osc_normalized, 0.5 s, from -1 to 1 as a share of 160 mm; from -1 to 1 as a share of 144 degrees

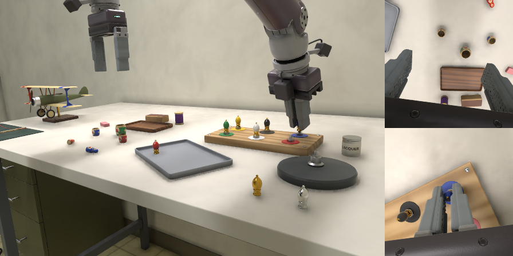R 721 -133 51, 39 3 -92, -12 -99 -9, 12. L 485 234 188, 0 0 -100, 0 100 0, 94. Camera 103 -427 188, 68 70 -21, 71 -71 -4

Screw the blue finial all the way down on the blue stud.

[0.003, -0.001, 0.002, 0.151, 0.015, -0.363, 0.99, 0.000, 0.000, 0.000, 0.000, 0.000, 0.000, -1.00]
